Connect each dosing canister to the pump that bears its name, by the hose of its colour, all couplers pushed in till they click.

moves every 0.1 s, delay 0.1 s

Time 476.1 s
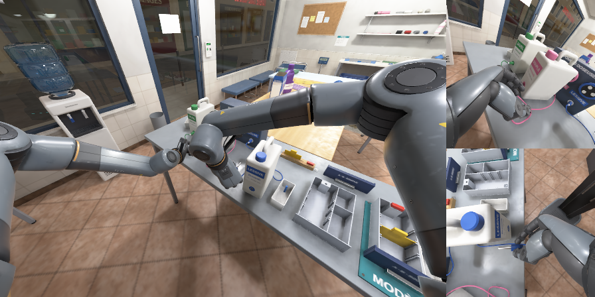C539 R508601349512567573542564435002t517533624i524558625m506545563r486543556e563520307 L472614395576551540551492414034t518479624i526428624m506428624r487460566e398538303

Lt508493500i501491500m500490500r500503503
Lt518477497i501485500m500486501r500499509
Lt517467489m500486500r500498510
Lt513462478r500497510
Lt507465473r500496510
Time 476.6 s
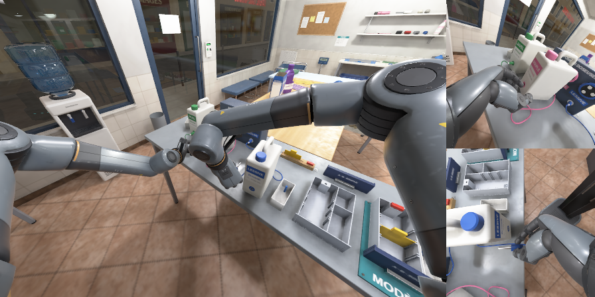C539 R508601349512567573542564435002t517533624i524558625m506545563r486543556e563520308 L472614395576551540551492414017t537447614i527414624m506413625r487459577e398538303

Lt503472473r500495510
Lt502482481r500494510
Lt502491489r500493510
Lt503496495r499492509
Lt504499497r499491509
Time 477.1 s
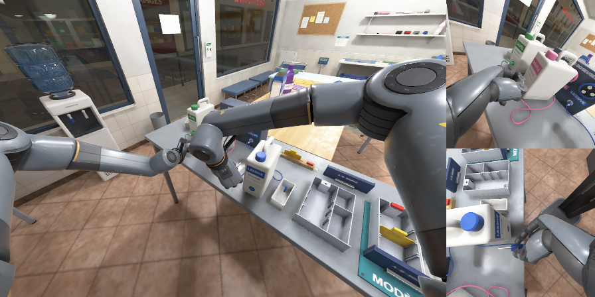C539 R508601349512567574542564435002t517533624i524558625m506545563r486543556e563520308 L472614395576551540551492414000t543419586i527413624m506412624r487452592e398538304

Lt505499498r499490508
Rt502513496 Lt504499497r499489508
Lt504499497r499488507
Lt503499496r499490506
Lt503499496r499492505
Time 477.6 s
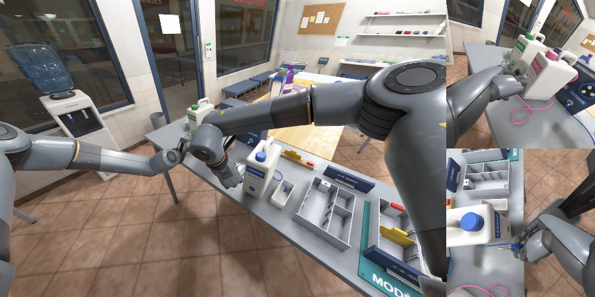C539 R508601349512567574542564435002t516533624i524558625m506545563r486543556e563520308 L472614395576551540551492414000t549417582i527413624m506412624r485435605e398538304

L501500500t503498496r500495504
Lt503498497r500496504
Lt503498497r500496504
Lt503498496r500496504
Lt503498496r500496504
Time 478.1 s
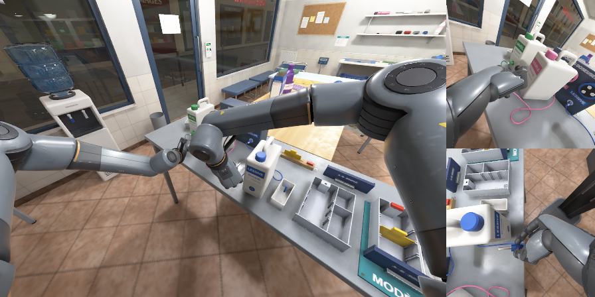C539 R508601349512567574542564435002t516533624i524558625m506545563r486543556e563520308 L472614395576551540551492414000t555414576i527413624m506412624r485426612e398538304

R502505497 L506497500499503501500t502498496r500496503
R506515493498499500500 L516493502498509502500t502498496r500496503
R511524489497499501500 L526487503497514504500t501498495r500495503
R514531487496499501500 L534484503495518507500t501498495r500495503
R515536485495498501500 L542478503494522509500t501499497r500495503
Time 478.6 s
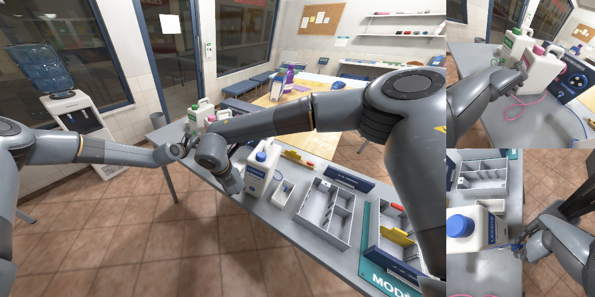C539 R511609346511569572542562434002t516533624i524558625m506545563r486543556e565522308 L481610395579556526537491408000t557411569i527413624m506412624r484419617e401537305

R516538484495498501500 L549474503494525511500r500495502
R516536487496498501500 L551471502495525513500r500495502
R514533492497498501500 L552467500496525516500r500496501
R512527497497499501500 L552464496498522520500
R509520502 L552460493501519523500
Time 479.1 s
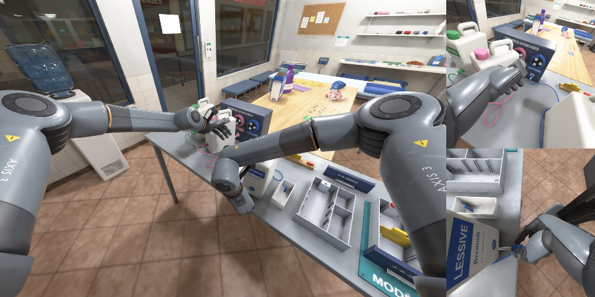C539 R519630339507575566544557431002t516533624i524558625m506545563r486543556e571533310 L510594394560578483492485401000t558410567i527413624m506412624r484412621e422528314

R506512503 L551460490505516524500
R502504502 L551463487508515524500
L552468487510515523500
L554475488512517520500
R500500500 L552482489512517516500
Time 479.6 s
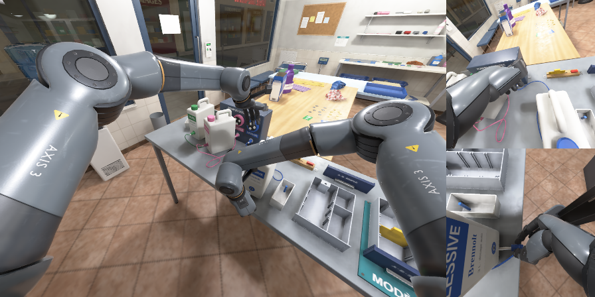C539 R521633341507575566544557431002t516533624i524558625m506545563r486543556e571535311 L537576388516598486467492406000t558410567i527413624m506412624r484411621e455516312

L546488490511515512500
R500500500 L536494492509513508500
L526499495507510505500
L515502497505506502500
L506502499
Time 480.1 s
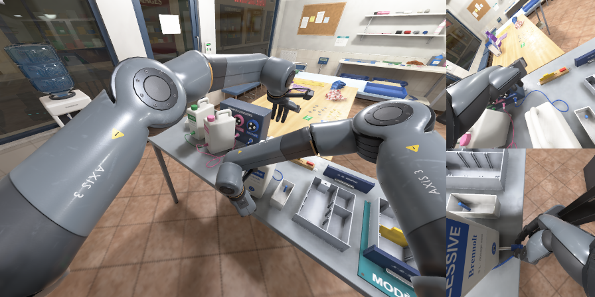C539 R521633341507575566544557430002t516533624i524558625m506545563r486543556e571535311 L554573385500600499449499414000t558410567i527413624m506412624r484411621e470520310

Rt504513496
L499500500500500500500
hold
R501500501500501500500 L500503500
R502500503500504500500 L500510499
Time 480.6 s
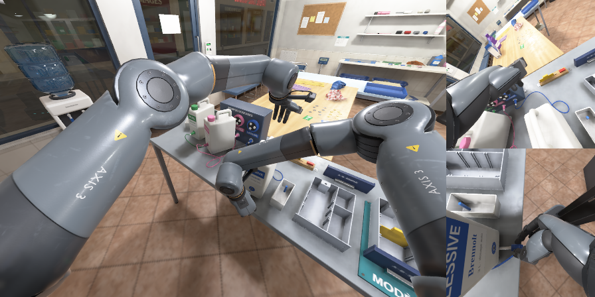C539 R521633341507575566544557430002t517533624i524558625m506545563r486543556e571535311 L554573385500600500448500415000t558410567i527413624m506412624r484411621e471520309

R502500505499505500500 L499518498
R502500504 L498522499
R502500503 L498527498
R502500503 L498530497
R502499503 L498529497e497511506
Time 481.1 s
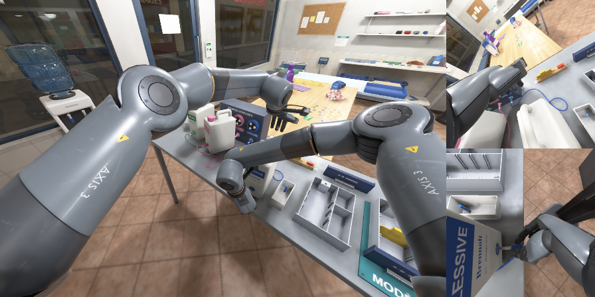C539 R522633343510575565540556428002t517533624i524558625m506545563r486543556e571536311 L554587383500600500448500415000t558410567i527413624m506412624r484411621e470523311

R503499503 L498527497e496513507
R503499504 L498523498
R503499504 L498520497
R503499503 L499516497
R502499502 L499512498
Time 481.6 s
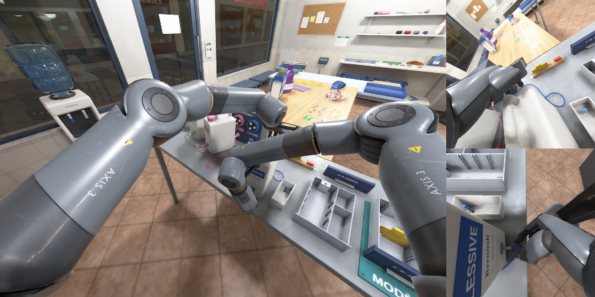C539 R524633345510575565540556428002t517533624i524558625m506545563r486543556e572536310 L553599382500600500448500415000t558410567i527413624m506412624r484411621e469528313

R501500501 L499508498
R501500501
hold
hold
hold
R500500501t502507498i500494498
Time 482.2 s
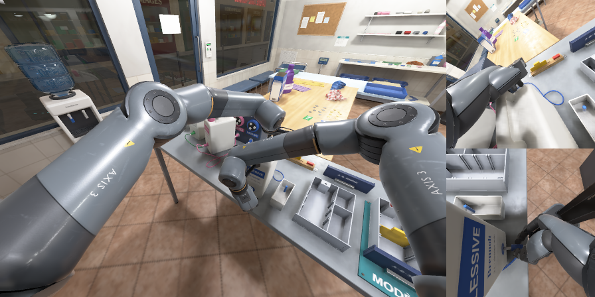C539 R524633345510575565540556428001t517534623i524558625m506545563r486543556e573536310 L552601382500600500448500415000t558410567i527413624m506412624r484411621e469528313

R500501502t501500500i500499500
Rt500499500i500501500
R500500501t500498500i500501500
Rt500498500i500502500
Rt500497500i500502500
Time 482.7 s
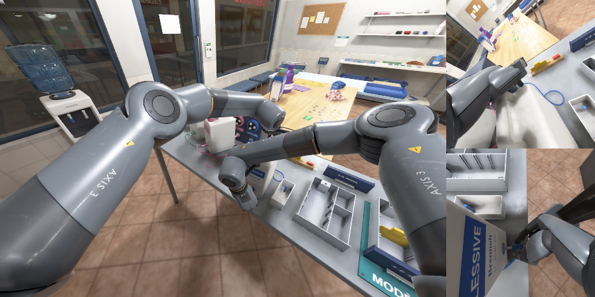C539 R524633345510575565540557428005t516532624i525560625m506545563r486543556e572536310 L552601382500600500448500415000t558410567i527413624m506412624r484411621e469528313

Rt501492500i501509500m500499504r500499504
Ri501508500m500498507r500499505
Rm500499508r500500506
Rt500498500m500500506r500499506
Rm500500505r500499505
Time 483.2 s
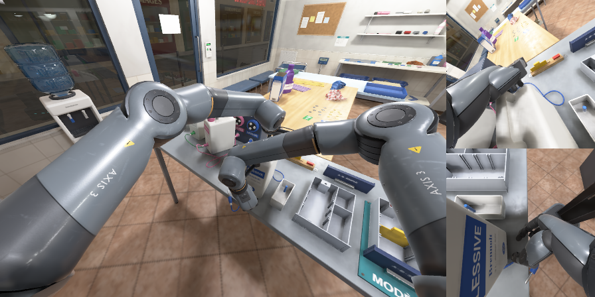C539 R524633345510575565540557428016t517524624i526569625m506544571r487542563e572536310 L552601382500600500448500415000t558410567i527413624m506412624r484411621e469528313

Rm500500503
Rm500500502r500499502
hold
hold
hold
